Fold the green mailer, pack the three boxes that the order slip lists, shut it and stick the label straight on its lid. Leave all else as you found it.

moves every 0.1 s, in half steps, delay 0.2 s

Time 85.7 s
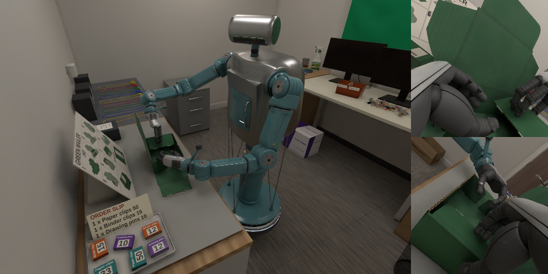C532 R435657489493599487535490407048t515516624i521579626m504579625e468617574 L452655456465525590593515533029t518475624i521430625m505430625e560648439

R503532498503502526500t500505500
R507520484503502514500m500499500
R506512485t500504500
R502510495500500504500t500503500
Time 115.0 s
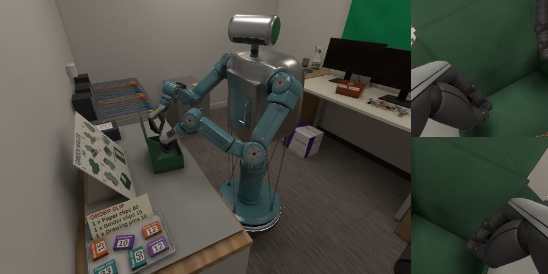C532 R437639489518592464405507471000t513547620i522547624m503551625e478631573 L452652460496596528595495531000t513456622i522448626m503447626e538633432

R436438561470510496500t500495501 L472544504
R424458557469510497500m500500499 L477536492m500501499
R415484548469508497500 L482532492
R414524527469510497500 L489526497
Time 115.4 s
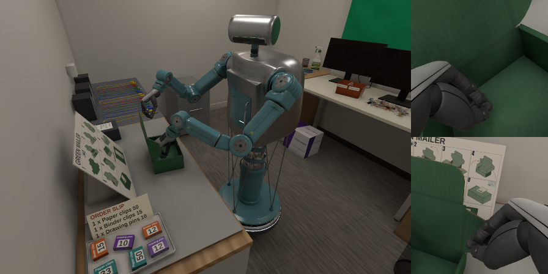C532 R424624502517581443403503476000t512545621i523549625m503551626e477629582 L446664464507598520595487530000t513456622i522448626m504447626e533632437

R425560501470510496500 L495522498
R449584471470510496500 L499516498i500502499
R471592448469510497500
R488590429469510499500m500499500 Lt501498500
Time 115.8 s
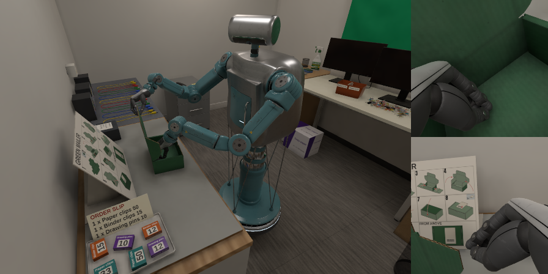C532 R407630506515565426402501482000t512543621i523548625m503552625e480633580 L444668463505598521595489530000t513456623i522449626m504449623e533632438

R502578426473510497500
R521548456484508500500 Lt501498499
R536516494
R542498518502502503500m501499500
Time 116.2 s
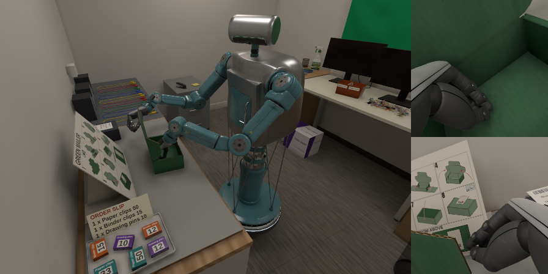C532 R406646492511548413401501488000t512542621i523549625m503551625e488640571 L443668463505598520595489530000t513457623i522449625m504450623e533632438

R542494522505504504500t501500501 Lt501498499
R545494518505504504500m500498499
R547492515507504505500i500501500m500498499
R548492508511502508500 Lm499497502
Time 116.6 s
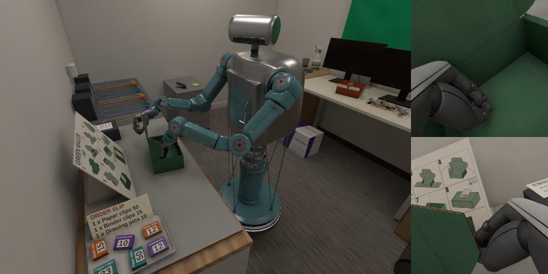C532 R414646495506549413400497491000t512543621i523549625m504551626e496646576 L443668463505598520595489530000t514457622i522450625m504450623e533632438

R547490499515500510500
R546488488521498513500
R542484481527496515500t501499500 Lm500497502
R537482472528494517500t501503499i499498499m500497498
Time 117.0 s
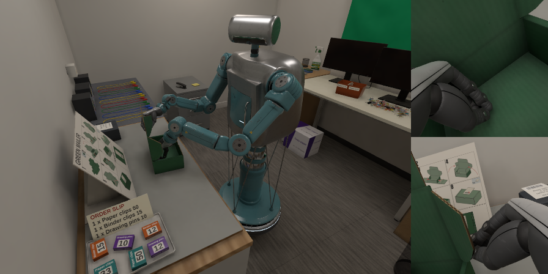C532 R424644497502557418401492492000t512543622i523548625m504551626e502649578 L443668463505598520595489530000t513457622i522450625m504450623e533632438

R531480466524494519500t502503500m500498499
R519488476514494513500t502505499m501498499 Li499500500
R505494493t503506499m501497499 L504506500t502498499
R495490528t503507498i499498499 L508488502
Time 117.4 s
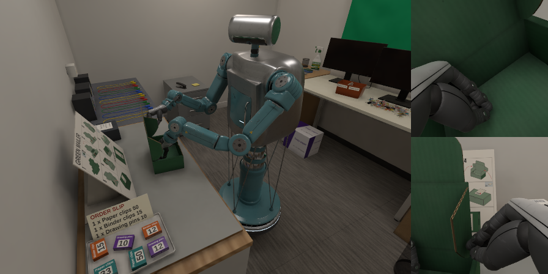C532 R431641492496571430403481487000t512542622i522546624m503551625e501648575 L444668463505598520595489530000t513457622i522450625m504450623e533632438

R494482559500500500500t503508498m500496498 L514464504
R493476577t504509497i499497498 L517446506t501499500i500501500
R493478573t503502500i500501500m500498499 L517446506
R495488544t503500500i500502500m500499499 L511466503
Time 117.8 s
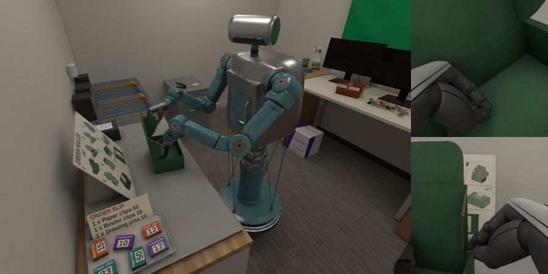C532 R430638500496571430403480486000t512543622i521546624m504551626e500647583 L445663464506598521595488530000t514457622i522449626m504447625e533632437

R497496515t502500500i501502501
hold
Ri501502500 Lm500501500
R499500503t502500500 L504496495
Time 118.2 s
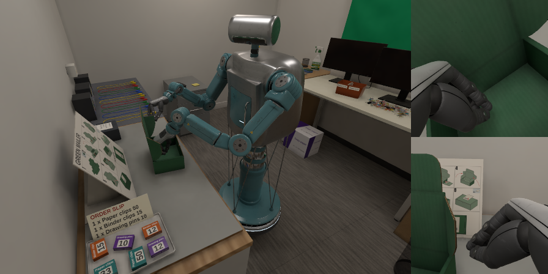C532 R430636508496571430403480486000t512543623i522548625m504551626e500647587 L447657464506598521595488530000t514457622i522449626m504447625e532631436

R498498508506498503500t501493501i501507501m500506500 L527470478498496501500t501509502i501491502m500492502e513492463
R497494515513494507500t501480502i501523503m500515501 L552446454499490503500t501528503i502473503m499477502e530486435
R498492517517492509500t501472502i501531502m500525501 L565444436499486503500t501539501i501461500m500467500e542490433
R497492520517492509500t501478500i500525499m501518500 L566454426501486502500t501532499i499473499m501476499e551496439
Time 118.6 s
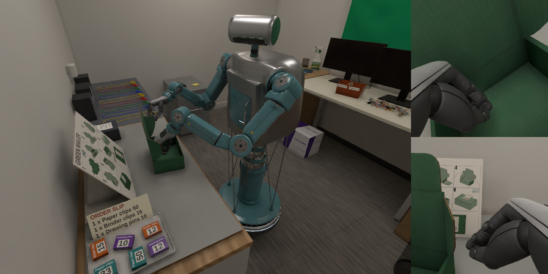C532 R429636509496573432403480484000t512539623i522550626m503554625e499645589 L451653461505598520594489532003t514461623i523443627m504443626e535629429

R497494520517492509500i499514498m501513499 L563466416501486502500t500517498i498485497m501484498
R496492518516492507500 L559476409501486502500t500506499
R498492517516490507500t501499500i499501499 L559488405499486503500i499498499
R497494520517490509500 L555496402499488503500m500498500
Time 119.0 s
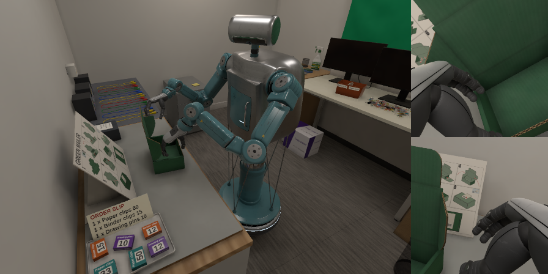C532 R429634514494581441406476476049t514514624i523579626m504577626e495642594 L464644445500598521591491541070t515497624i522410626m504413625e548629417

R497494520517492509500i499499500 L551504403499488503500
R496492518516494507500 L548508402499486503500t500499500i500501499
R496492518516492507500 L548512402499486503500t500499501
R497494520517492509500 L548516402499486503500e573494479
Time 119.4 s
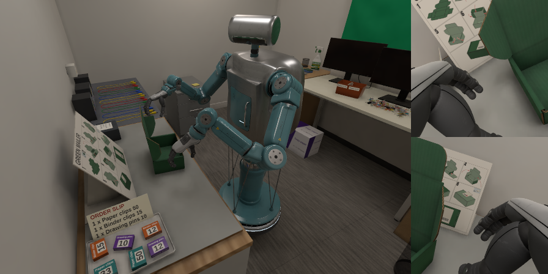C532 R428633518492587451410473467050t514514624i522579626m504579625e491638598 L476643424496598520586494550073t515497624i521409626m504410625e564628408

R497494520517492509500 L548518402499486503500
R496494518516492507500 L547520400499486503500
R496494518516492507500 L545520401499486503500
R496494518515492510500 L546520403499486503500
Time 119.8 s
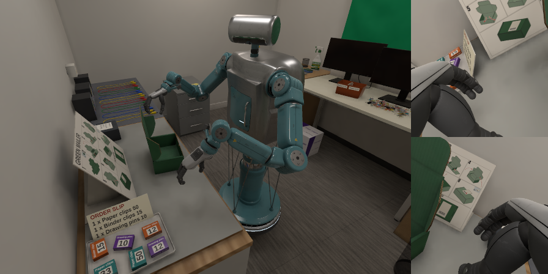C532 R427632523489592461413472458050t514514624i521579626m504579625e489634601 L486647403491598519581496559071t515497625i521410625m504410625e579626403

R497492520515492510500 L548518402499486503500
R499492519516492507500 L548516402500488504500
R499494519516492507500 L549512404500488504500
R498494517516492507500 L551510403499486503500
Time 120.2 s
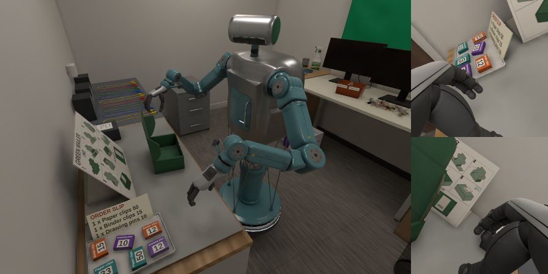C532 R427630527485595471418472450050t514514624i521579626m504579625e487631605 L495651382487597519575497566071t515496625i521410625m504410625e591622401

R497494520517492509500 L554506403499486503500
R496494518516492507500 L548502411499486503500
R497498511509496504500 L530500444
R499500503
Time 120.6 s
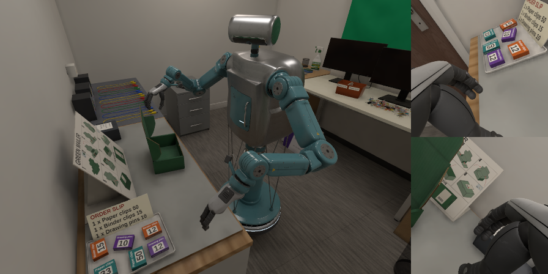C532 R426629532481596481423474442050t514514624i521579626m504579625e485627608 L506652361482597517568499573071t515496625i521410625m504410625e597618400

L502500499
hold
L500500500
B499505495
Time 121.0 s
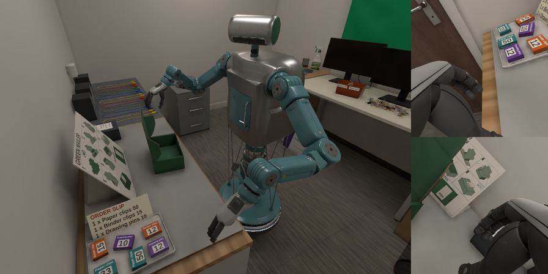C532 R426629533480597484424474441050t514514624i521579626m504579625e485627608 L509652356482597517566500575071t515496625i521410625m504410625e597617400

B497513485
R502498499 B496523474
B494533464
B493541455
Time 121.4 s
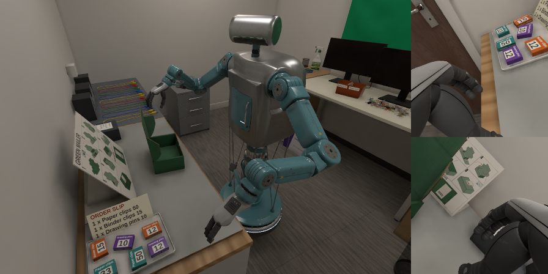C532 R429629535480597484421474444050t514514624i521579626m504579625e492627608 L505652355483597517569500572071t515496625i521410625m504410625e595617394

B492548447
B492554440
B491559435
B491563431
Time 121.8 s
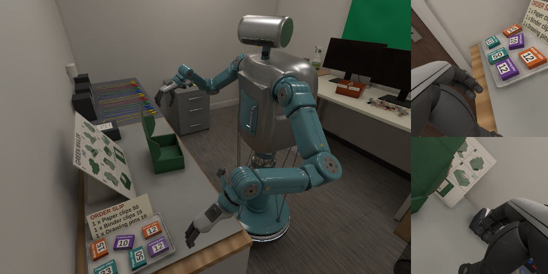C532 R443629540477597488413474457050t514514624i521579626m504579625e517627602 L489652350486597520580500560071t515496625i521410625m504410625e584617375

B491565428
B491565427
B491565428
B491563430
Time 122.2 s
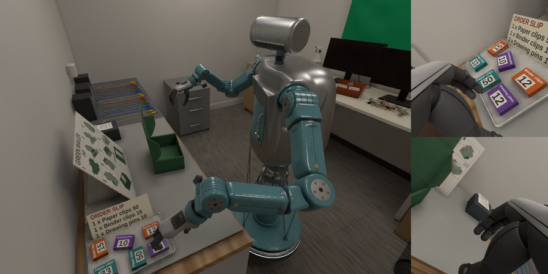C532 R464629543475597493406474478050t514514624i521579626m504579625e549627587 L466652347490597522591500541071t515496625i521410625m504410625e564617351

B491560434
B491555439
B492548445
B494541453
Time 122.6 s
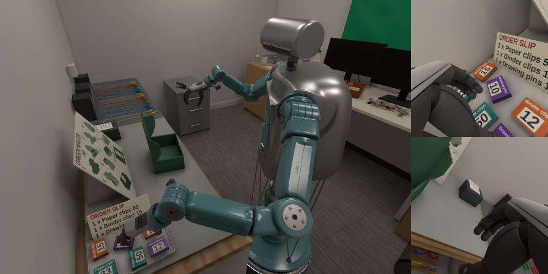C532 R483629541474597499403474498050t514514624i521579626m504579625e576627567 L445652350495597524598500521071t515496625i521410625m504410625e542617332

B495534463
B495525472
B497515482
B499506493
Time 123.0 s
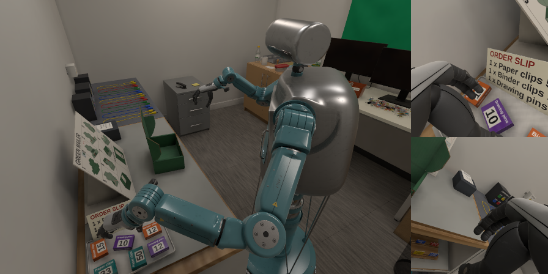C532 R494629538474597502404474509050t514514624i521579626m504579625e589627553 L432653353498597524600499509071t515496625i521410625m504410625e527617324

hold
hold
hold
hold
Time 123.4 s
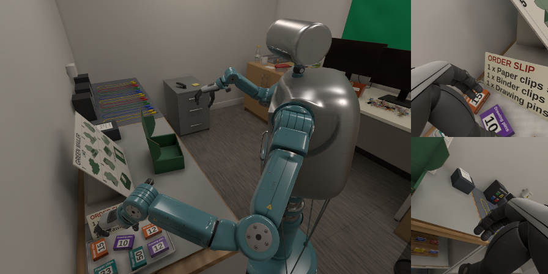C532 R495629539474597502404474511050t514514624i521579626m504579625e590627552 L431652354499597524600500507071t515496625i521410625m504410625e525617324

hold
L497524504
L497548506
L497552506
L497544504
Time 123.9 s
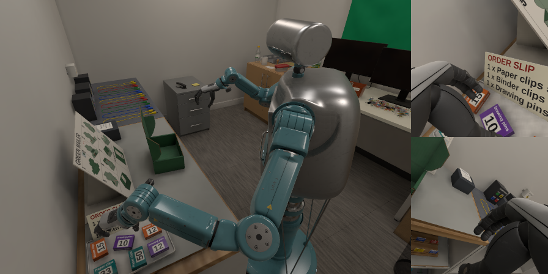C532 R495629539474597502404474511050t514514624i521579626m504579625e590627552 L431656355499597524600500507071t515496625i521410625m504410625e525620325

L500536500
L500530500
L500520500
hold
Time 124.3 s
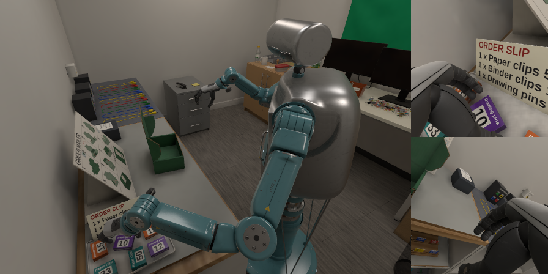C532 R495629539474597502404474511050t514514624i521579626m504579625e590627552 L430665355499597525600500507071t515496625i521410625m504410625e526623327

hold
Lt500498500i500505501m500503500
Lt500493500i500507501m500508500
Lt500489500i500506500m500511500
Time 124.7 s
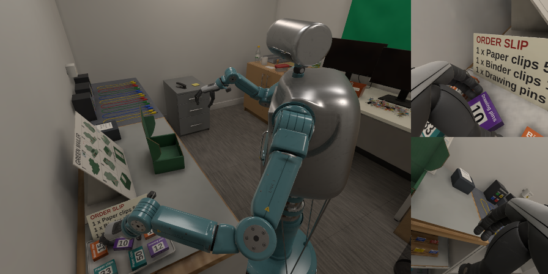C532 R495629539474597502404474511050t514514624i521579626m504579625e590627552 L430666355498597524600500507070t515496625i521411625m504410625e526623328

Li500504500m500505500
Lt500497500i500505500m500504500
Lt500500499i500501500m500501500
Lt500495500i500503500m500503500
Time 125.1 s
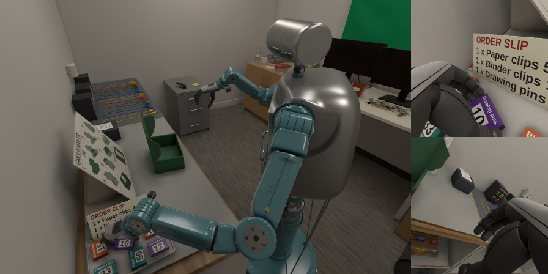C532 R495629539474597502404474511050t514514624i521579626m504579625e590627552 L430666355498597524600500507056t515489625i521418626m504418625e526623328

Lt500490499i500505499m500503499
hold
Lt500489499i500507499m500506499
L500496500
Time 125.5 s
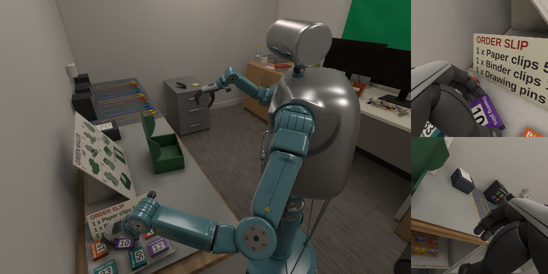C532 R495629539474597502404474511050t514514624i521579626m504579625e590627552 L430666355498597524600500507054t515488624i521419625m504419625e526623328

L500482500
L500464500t501489499
L500444500
L500436500
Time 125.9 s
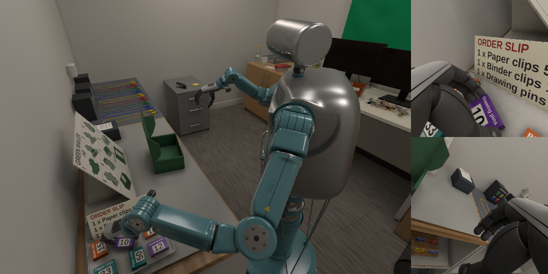C532 R495629539474597502404474511050t514514624i521579626m504579625e590627552 L430663355498597524600500507053t515488624i521420625m504419625e526622327

L500456500
hold
L500500500500500500500
hold
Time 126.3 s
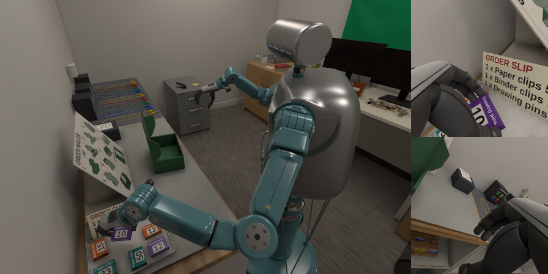C532 R495629539474597502404474511050t514514624i521579626m504579625e590627552 L430654355498597524600500507053t515488624i521420625m504419625e524618325

L506498506
L529490534500498500500
L554482564500496500500
L568478581500496500500
L570480584500496500500
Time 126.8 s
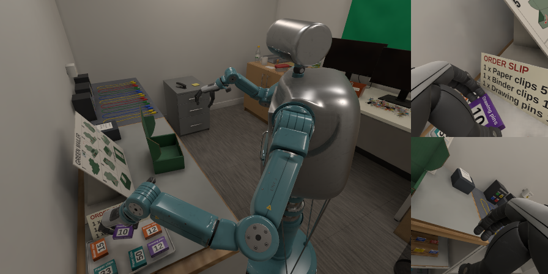C532 R495629539474597502404474511050t514514624i521579626m504579625e590627552 L434652360498597524600500508053t515488624i521420625m504419625e527619324

L569480585500496500500
L565482587500496500500
L561482592502496499500
L556480592501496497500
